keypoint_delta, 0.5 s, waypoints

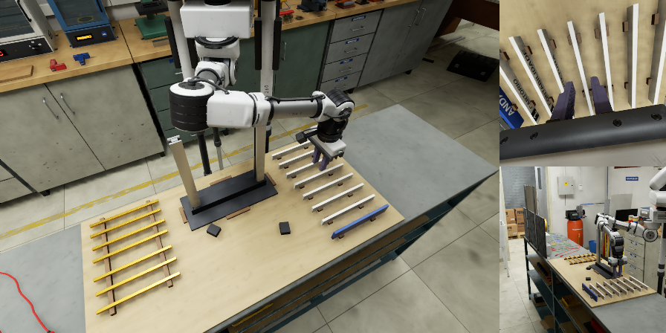R 216 599 532, 0 100 1, -45 -1 89, 26. Base. Camera 695, -1 75 66, 100 2 0

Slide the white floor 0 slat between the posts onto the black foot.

R500561501501499498502500498 B500500500
